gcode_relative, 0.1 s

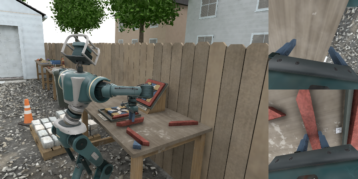R 330 -256 49, -1 0 -100, 26 96 0, 34. L 377 323 102, 0 -1 -100, -95 30 0, 110. Base. Camera -683 -1189 623, 72 65 -23, 68 -74 3

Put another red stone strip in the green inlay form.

T1 G91 G1 X4.0 Y12.3 Z14.5 A0.0 B0.0 C0.0 S0.2
